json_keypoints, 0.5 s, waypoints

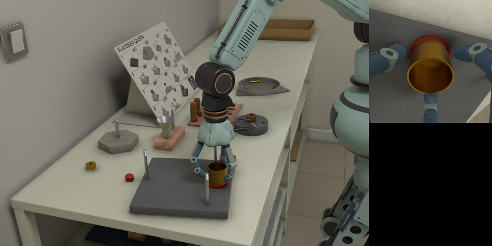R 369 420 63, -1 1 -100, 9 100 1, 62, tips 0 -39 146, 34 20 147, -33 20 146. Base. Camera 88 1356 647, 33 -85 -41, -94 -34 -5
{"arm": {"points": [370.1, 419.1, 182.5, 365.5, 379.2, 62.3, 372.7, 460.7, 62.8], "thumb": [0.0, -39.1, 146.4], "index": [33.6, 19.7, 146.6], "middle": [-33.4, 19.6, 146.3]}, "base": [0.0, 0.0, 0.000]}

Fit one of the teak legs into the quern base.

{"arm": {"points": [390.4, 399.5, 242.5, 384.5, 361.2, 122.4, 396.2, 438.4, 122.6], "thumb": [0.0, -33.1, 146.4], "index": [28.7, 16.6, 146.6], "middle": [-28.4, 16.8, 146.3]}}
